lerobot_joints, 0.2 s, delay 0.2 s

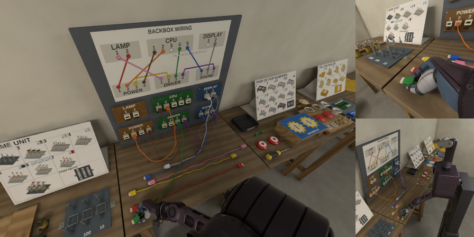R joints -14 14 -20 85 68 -18 -8, 354 -30 876, 10 73 -68, 99 -10 4, 8, tips 14 23 105, 13 51 106, 6 37 54, -8 34 49, -18 34 44. Torso joints 901. Base. Head -40 43. Camera 113 -55 1628, 56 -47 -68, -64 -77 0
{"j1.pos": -14.1, "j2.pos": 14.3, "j3.pos": -20.2, "j4.pos": 85.0, "j5.pos": 67.8, "j6.pos": -17.6, "j7.pos": -8.4, "grip.pos": 10, "thumb_x.pos": 13.5, "thumb_y.pos": 23.1, "thumb_z.pos": 104.6, "index_x.pos": 13.0, "index_y.pos": 50.7, "index_z.pos": 105.5, "middle_x.pos": 5.7, "middle_y.pos": 36.8, "middle_z.pos": 54.2, "ring_x.pos": -8.0, "ring_y.pos": 34.4, "ring_z.pos": 48.7, "little_x.pos": -17.9, "little_y.pos": 33.9, "little_z.pos": 44.2, "t1.pos": 901.0, "forward.pos": 0.0, "left.pos": 0.0, "turn_left.pos": 0.0, "pan.pos": -39.9, "tilt.pos": 43.1}

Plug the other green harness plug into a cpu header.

{"j1.pos": -25.1, "j2.pos": 8.9, "j3.pos": -8.1, "j4.pos": 104.8, "j5.pos": 41.3, "j6.pos": -26.4, "j7.pos": 15.4, "grip.pos": 0, "thumb_x.pos": 14.7, "thumb_y.pos": 37.2, "thumb_z.pos": 101.2, "index_x.pos": 14.9, "index_y.pos": 38.0, "index_z.pos": 101.1, "middle_x.pos": 5.7, "middle_y.pos": 37.3, "middle_z.pos": 52.9, "ring_x.pos": -8.9, "ring_y.pos": 35.6, "ring_z.pos": 47.5, "little_x.pos": -17.9, "little_y.pos": 34.7, "little_z.pos": 43.2, "t1.pos": 901.0, "forward.pos": 0.0, "left.pos": -0.1, "turn_left.pos": 0.0, "pan.pos": -39.9, "tilt.pos": 43.1}
